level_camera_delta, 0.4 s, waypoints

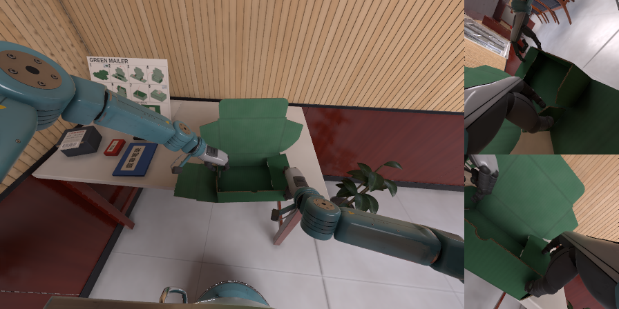R 184 507 308, 2 93 37, 6 -37 93, 46, tips 14 8 124, 15 93 125, 6 45 64. L -50 517 382, 1 97 23, -100 0 3, 13, tips 15 -27 124, 15 -66 126, 7 -44 71. Base. Head 3 49. Camera 1358, 0 75 66, 100 0 0

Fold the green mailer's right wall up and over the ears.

R502512500495501500485t501505500i501488501m500500500 L492457497499499498515t500510500i500490500m499500503 B500500500 E500500
